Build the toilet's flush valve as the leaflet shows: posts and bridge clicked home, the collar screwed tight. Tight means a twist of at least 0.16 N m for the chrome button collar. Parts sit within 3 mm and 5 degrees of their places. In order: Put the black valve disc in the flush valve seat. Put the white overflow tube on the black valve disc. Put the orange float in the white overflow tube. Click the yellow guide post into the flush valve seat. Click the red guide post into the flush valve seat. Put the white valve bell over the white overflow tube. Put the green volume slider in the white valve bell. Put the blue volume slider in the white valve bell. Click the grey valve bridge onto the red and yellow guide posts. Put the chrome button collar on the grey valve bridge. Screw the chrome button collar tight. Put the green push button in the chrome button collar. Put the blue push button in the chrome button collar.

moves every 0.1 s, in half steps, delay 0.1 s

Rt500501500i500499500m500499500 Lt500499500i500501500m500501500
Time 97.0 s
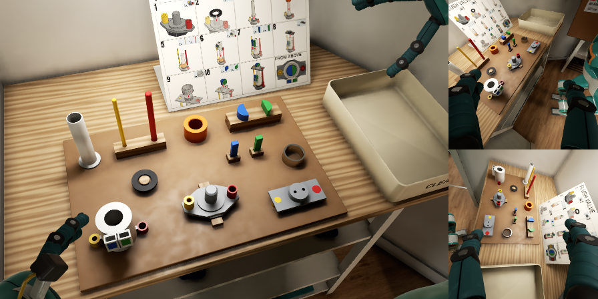C552 R577602401426567498469468590126t500425646i512574647m488574647e659619372 L474615296548560564574512433126t500575645i512426647m488426647e459588186

R490506494501498494500t500509500i500491500m500491500 L511500504t500491500i500509500m500509500
R474516485502496485500t500512500i500488500m500488500 L529502510500498500500t500488500i500512500m500512500
R462522478501494479500t500511500i500489500m500489500 L538504518501492498500t500489500i500511500m500511500
R457528475501494479500t500508499i500490499m500490499e499434495 L541508524503488495500t500492500i500511500m500511500
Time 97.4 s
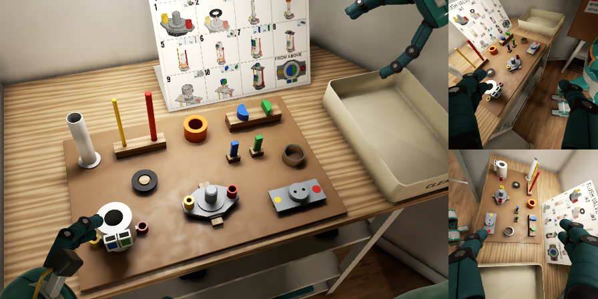C552 R573604399431572497465470589112t500435646i512564647m488564647e659616372 L478615297548560565575512434112t500565646i512436647m488436647e459588186

R455530474502494480500t500507500i500489500m500489500e492442498 L539512528505488496500t500493500i500511500m500511500
R453532473502492480500t500506500i500489500m500489500e470470515 L536516530506484494500t500494500i500511500m500511500
R452532472501492479500t500506500i500489500m500489500 L518524536508480491500t500494500i500511500m500511500
R449534472501494479500t500507500i500496500m500496500 L501528538509476489500t500494500i500511500m500511500
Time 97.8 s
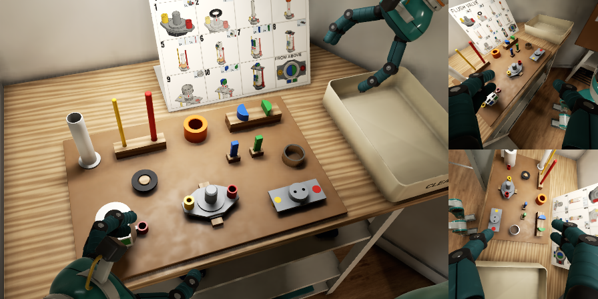C552 R563611393444582495456475586091t500443646i512551647m488551647e656605373 L486618304542555572582511444091t500557646i512448647m488448647e458588187

R446536470501492479500t500508500i500496500m500496500 L492532537510472487500t500493500i500511500m500511500
R436544462499490474500i500500499m500500499 L479536539514470485500t500492500i500504500m500504500
R424550455499488469500t500506501i500491500m500491500 L467538536516470481500t500491500i500505500m500505500
R419552452500488468500t500499500i500498500m500498500e382498531 L469528526514476485500t500491500
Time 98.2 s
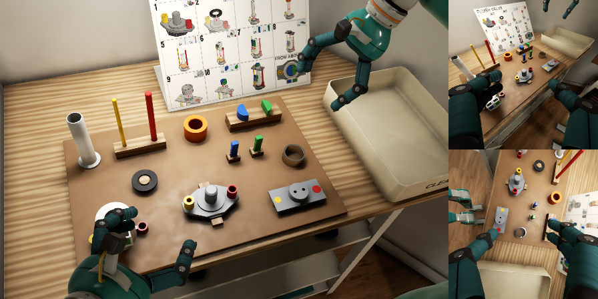C552 R550621386460591491447485583079t500451646i512547646m488547646e638608382 L483625313531544584593505463073t500549646i512458647m488458647e455589190

R424548455500488468500t500501499i500499500m500499500e398474516 L479516513511484490500t500501500i500501500m500501500
R446536466499490474500t500515498i500490499m500490499e417470507 L491506504506492494500t500493499i500509499m500509499
R467526478498492480500t500502500i500501500m500501500e443478502 Lt500497500i500502500m500502500
R484512491499496490500t500499500e472490500
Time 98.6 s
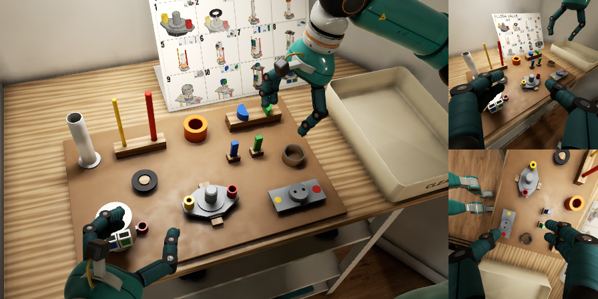C552 R536630377483598488438498578064t500459645i512540646m488540646e615606387 L479628315526536590596500472062t500543646i512464647m488464647e454591191

Re491494499 Lt500498500
Ri500503500m500503500 L502502501i500498500m500498500
hold
R500500500 L500500500
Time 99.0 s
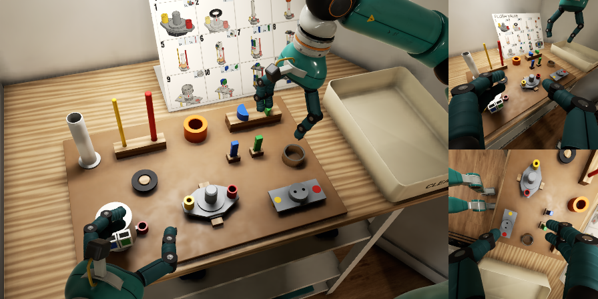C552 R535631376485598488437500578073t500454645i512544647m488544647e612604387 L479628316526536590596500472060t500540646i512463647m488463647e454591191

hold
hold
R500498500 L500498500
R500488500e496500500 L500488500502500501500e501490498
R500470500e493490496 L500470500e504474498
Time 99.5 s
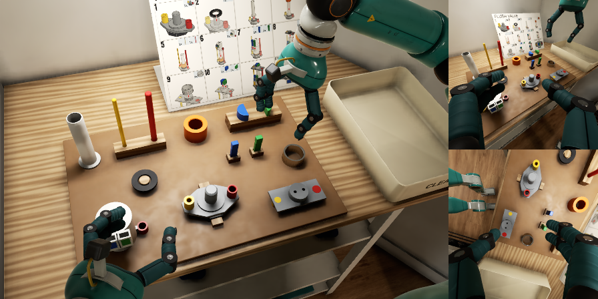C552 R535631376485598488437500578074t500454645i512544647m488544647e612604387 L479628315526536590596500472060t500539646i512462647m488462647e454591191

R501452498502500501500e492474493 L501454498502500501500e505462496
R502442497502500501500e492464490 L502444497502500501500e504460493
R501444498502500501500e498458487 L499442497e501462494
R500454500502500501500e502456485 L498452499e499468495
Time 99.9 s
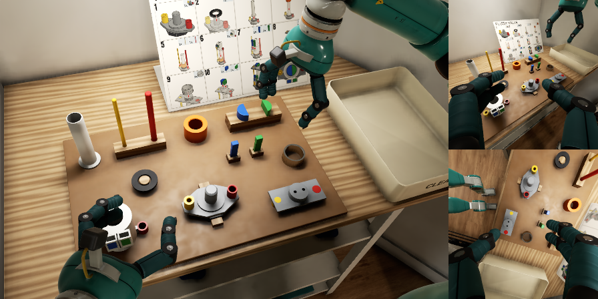C552 R536621376484598489437499578074t500454645i512544647m488544647e610599386 L479618315525535590596502472060t500539646i512462647m488462647e455583190

R500460500e505456484 L500460500500498500500e498476496
R500462500e503458483 L498464499e496486495
R500464500e502458480 L499464497e496492495
R498468499e503460476 L498468499e495502497
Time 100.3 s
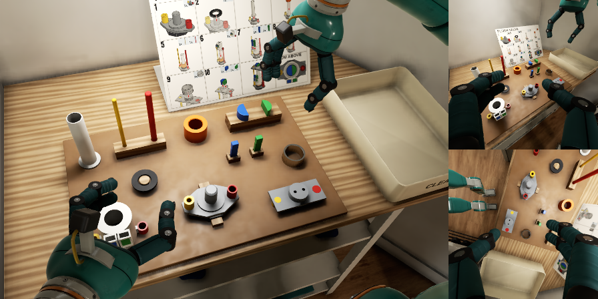C552 R536610376484598490437498578074t500454645i512544647m488544647e611589382 L479608315525535590596502473060t500539646i512462647m488462647e455578189

R497484501498500499500e505464473 L496482502498500499500e495516501
R497504505497500498500e501482479 L495502504497500498500e494530506
R497516505497500498500e498500492 L496514502497500498500e495526504
hold
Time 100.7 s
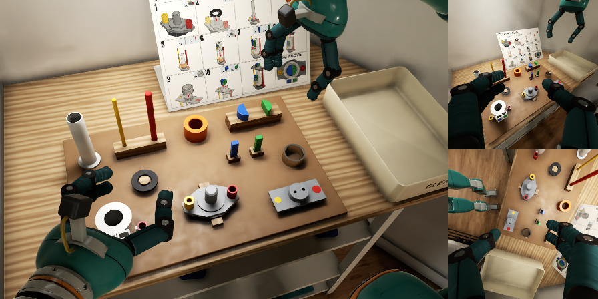C552 R535606376484598489437499578074t500454645i512544647m488544647e611581377 L479603315525535590596502472060t500539646i512462647m488462647e454581189

hold
R503490499502500501500
L501496498500500500500
Le499510502
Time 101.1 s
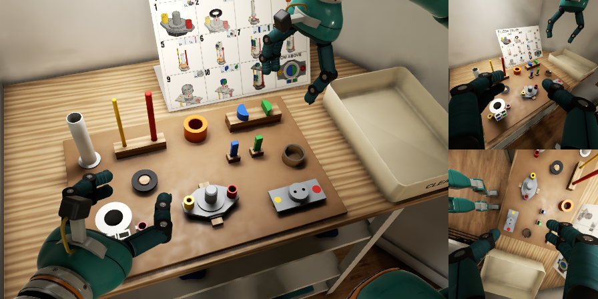C552 R535608376485598488437500578074t500454645i512544647m488544647e611582377 L479605315526536590596501472060t500539646i512462647m488462647e453582189

Le497534498
Le496550502
L498498499e497558505
L498498499500498500500e498566508
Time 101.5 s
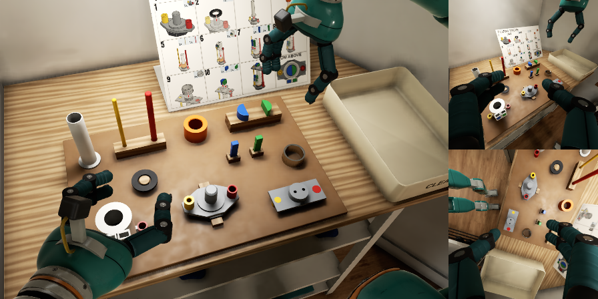C552 R535608377485598488437500578074t500454645i512544647m488544647e611582377 L479605316526536589596501472060t500539646i512462647m488462647e453589190

L498500499e500574512
Le503578518
Le506580525
L498500499e511582529
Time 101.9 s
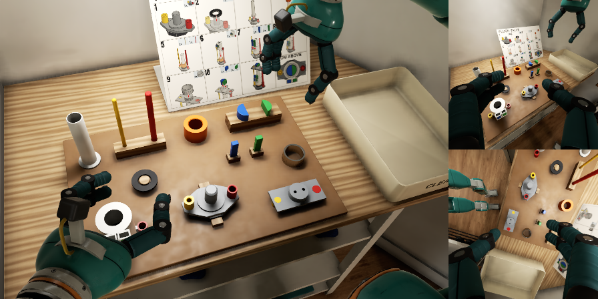C552 R535608376485598488437500578074t500454645i512544647m488544647e611582377 L479604316525536590596501472060t500539646i512462647m488462647e453605192

L498500499501500498500e515582534
L500502500499500497500e518582541
L501502498e523578548
Le525574552
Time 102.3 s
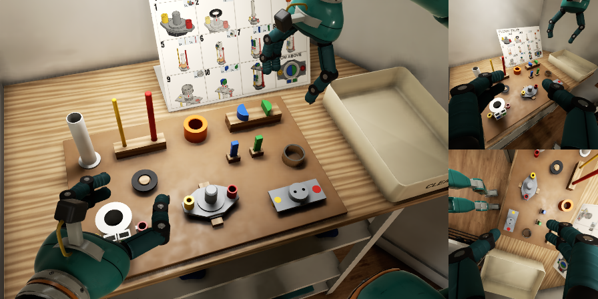C552 R535608376485598488437500578074t500454645i512544647m488544647e611582377 L479605316526536590596500472060t500539646i512462647m488462647e456623200

Le528570558
L502502501e532566563
Le538558566
L502502501e540552570
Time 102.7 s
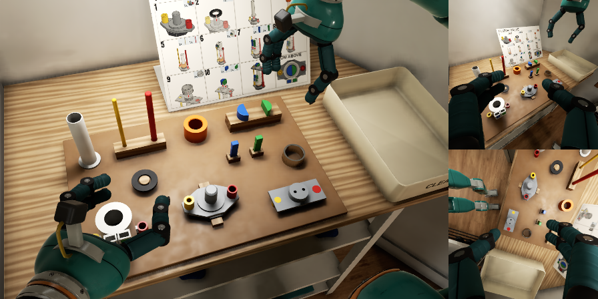C552 R535608376485598488437500578074t500454645i512544647m488544647e611582377 L479604315525536590596501473060t500539646i512462647m488462647e463639212

L503502499498500499500e542546571
Le544538575
L502500501e546530576
L502502501500502500500e548526577
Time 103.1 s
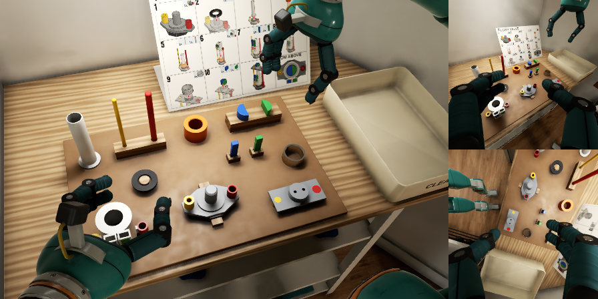C552 R535608376485598488437500578074t500454645i512544647m488544647e611582377 L479604315525536590596500473060t500539646i512462647m488462647e472649228

Le538516562
L502500501
hold
hold
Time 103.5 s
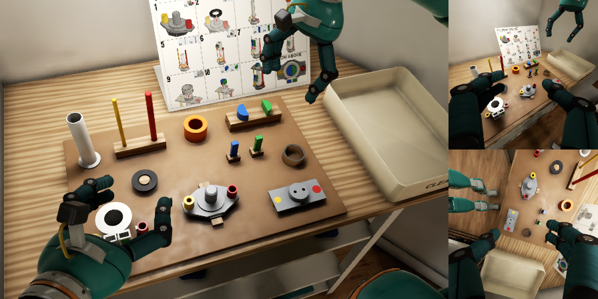C552 R535608377485598488437500578074t500454645i512544647m488544647e611582377 L479604316526536590596500472060t500539646i512462647m488462647e480653240

hold
R500500500 L500500500
E490505
E469515
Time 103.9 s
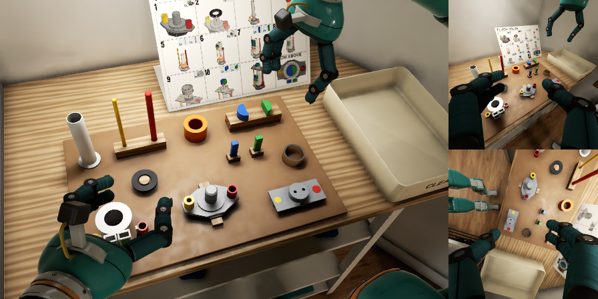C552 R535608376485598488437500578074t500454645i512544647m488544647e611582377 L479604316526536590596500472060t500539646i512462647m488462647e480653240

E447526
E440529
E456521
hold
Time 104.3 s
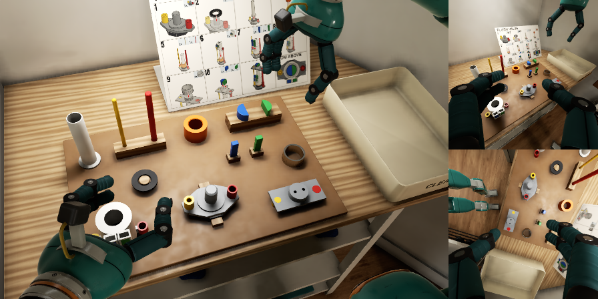C552 R535608376485598488437500578074t500454645i512544647m488544647e611582377 L479604316526536590596500472060t500539646i512462647m488462647e480653240

hold
hold
hold
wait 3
B508502506
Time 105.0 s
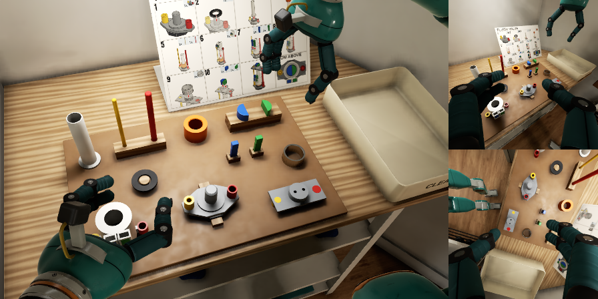C552 R535608376485598488437500578074t500454645i512544647m488544647e611582377 L479604316526536590596500472060t500539646i512462647m488462647e480653240

B523506517
B537510527
B543511531
B538510528
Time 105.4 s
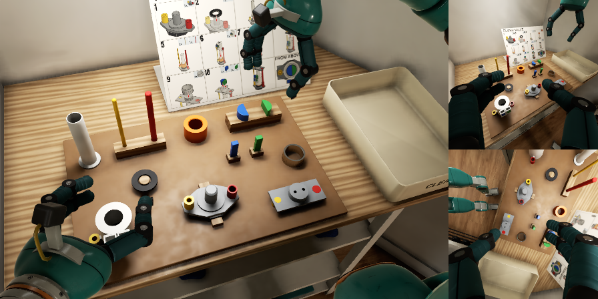C552 R523607379485598487433500575074t500454645i512544647m488544647e598582384 L470604316521536591597501477060t500539646i512462647m488462647e473653241

B525507520
B509502508
hold
hold
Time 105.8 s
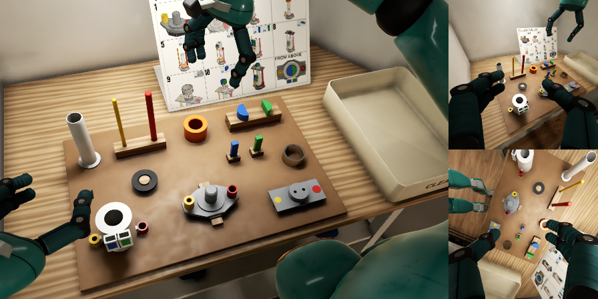C552 R503608383487598486429501570074t500454645i512544647m488544647e580582392 L454605317516536592599500483060t500539646i512462647m488462647e464653241

hold
hold
hold
hold
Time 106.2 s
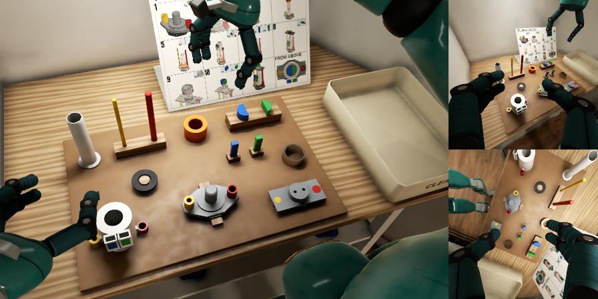C552 R505608383487598486429500571074t500454645i512544647m488544647e581582391 L456605316516536592598500483060t500539646i512462647m488462647e465653241

R489516496503500499500e493496497
R473538493503498497500e483496495
R456560491504498495500e466508493
R445574487507498494500
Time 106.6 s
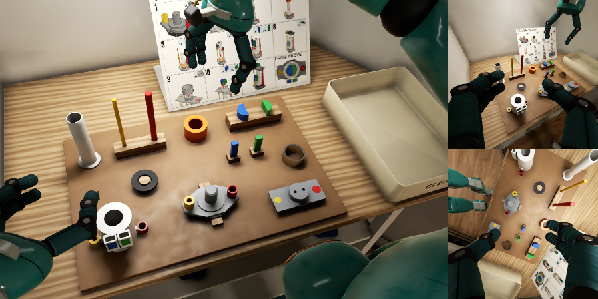C552 R503611382488598488429500570074t500454645i512544647m488544647e579582391 L456604316516536592598501483060t500539646i512462647m488462647e465653241

R441582485507498494500 L500500500
R441584485506498496500
R441588485506498496500
R441586487506498496500
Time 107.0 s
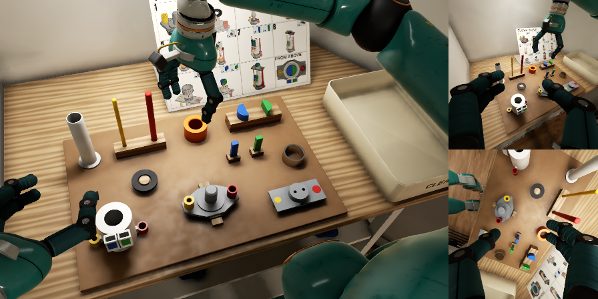C552 R490629379493599492428501569074t500454645i512544647m488544647e567588388 L456604316516536592598501483060t500539646i512462647m488462647e465653241

R442586488506498496500
R443588486506498496500
R446590485506498496500
R449592486506498496500
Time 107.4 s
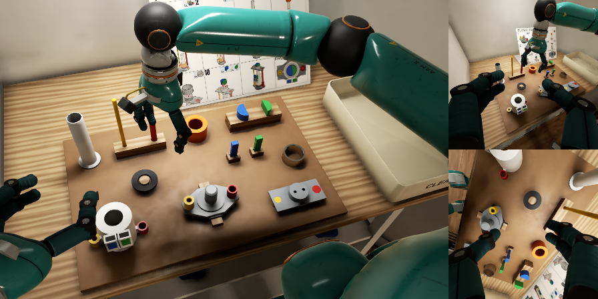C552 R478649377497600496426501568074t500454645i512544647m488544647e554596380 L456605316516536592599501483060t500539646i512462647m488462647e465653241

R454590490506498496500
R464584492505498498500
R479566494503500499500
R492546499
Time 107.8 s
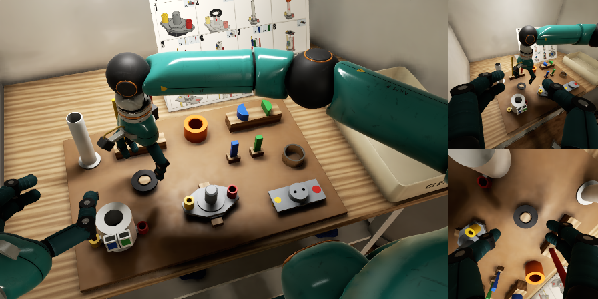C552 R468668374501600499425501567074t500454645i512544647m488544647e542604369 L456605316516536592599501483060t500539646i512462647m488462647e465653241

R497524501502500501500
hold
hold
R501514498t500504500i500496500m500496500
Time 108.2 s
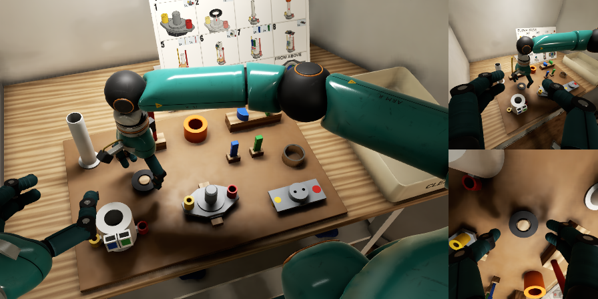C552 R467675374501600500425501567074t500454645i512544647m488544647e540606366 L456604316516536592598501483060t500539646i512462647m488462647e465653241

R501530498t500505500i500495500m500495500
R501534498t500505500i500495500m500495500
R500528500t500505500i500495500m500495500
R500516500t500505500i500495500m500495500
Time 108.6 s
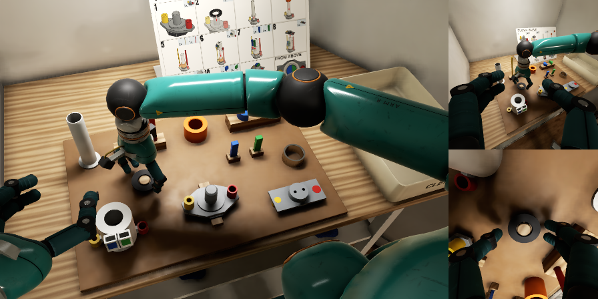C552 R467680374501600500426501567066t500458645i512540647m488540647e539609365 L456605316516536592598500483060t500539646i512462647m488462647e465653241

Rt500505500i500495500m500495500
Rt500505500i500495500m500495500
Rt500505500i500495500m500495500
Rt500505500i500495500m500495500
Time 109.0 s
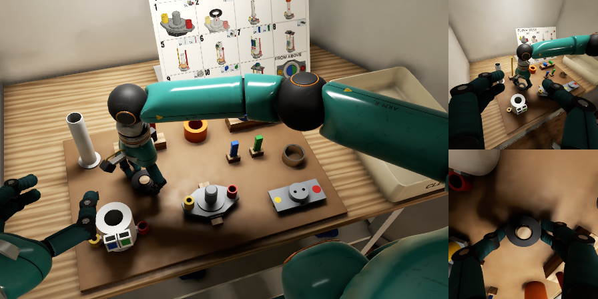C552 R467682374501600500425500567055t500464646i512535647m488535647e539610365 L456604316516536592598501483060t500539646i512462647m488462647e465653241

Rt500499500i500495500m500501500
Rt500503500i500498500m500498500
Rt500508498i500496499m500494499
R500498500t500513497i500493498m500491498 L499502504t500499500i500501500m500501500
R500482500i500492498 L493510517496498500500t500496500i500503500m500503500e488494491
